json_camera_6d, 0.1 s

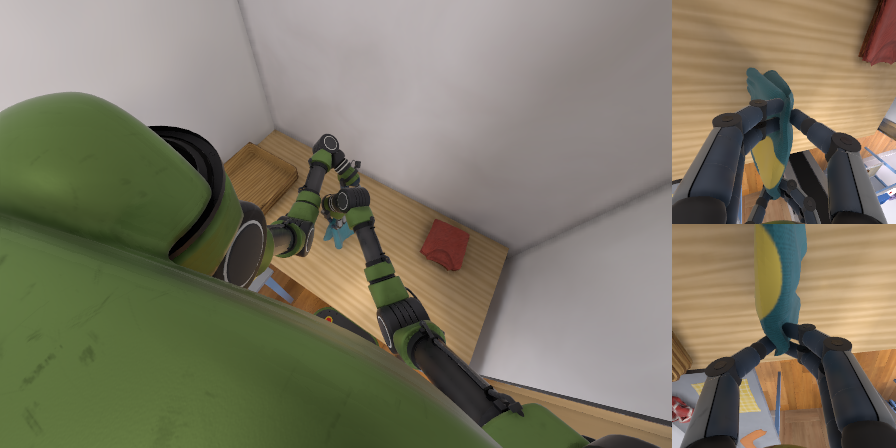R -8 -5 872, 0 45 89, 81 52 -27, 1, tips 0 -14 145, 12 6 146, -12 4 147. L 74 -106 923, 25 59 77, 77 36 -53, 4, tips 0 13 145, 12 -8 146, -12 -8 146. Base. Camera 1018, 0 -45 -89
{"right": {"position": [-0.008, -0.005, 0.872], "rotation": [0.586, -0.723, 0.366, 0.811, 0.522, -0.266], "gripper": 0.001, "thumb": [0.000, -0.014, 0.145], "index": [0.012, 0.006, 0.146], "middle": [-0.012, 0.004, 0.147]}, "left": {"position": [0.074, -0.106, 0.923], "rotation": [0.586, -0.724, 0.365, 0.771, 0.359, -0.526], "gripper": 0.004, "thumb": [0.000, 0.013, 0.145], "index": [0.012, -0.008, 0.146], "middle": [-0.012, -0.008, 0.146]}, "base": [0.000, 0.000, 0.000]}

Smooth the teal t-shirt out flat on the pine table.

{"right": {"position": [-0.006, -0.003, 0.871], "rotation": [0.568, -0.735, 0.370, 0.823, 0.497, -0.276], "gripper": 0.000, "thumb": [0.000, 0.009, 0.133], "index": [0.012, -0.013, 0.137], "middle": [-0.012, -0.014, 0.137]}, "left": {"position": [0.073, -0.107, 0.923], "rotation": [0.568, -0.734, 0.373, 0.780, 0.336, -0.528], "gripper": 0.000, "thumb": [0.000, -0.010, 0.134], "index": [0.012, 0.009, 0.138], "middle": [-0.012, 0.008, 0.138]}, "base": [0.000, 0.000, 0.000]}
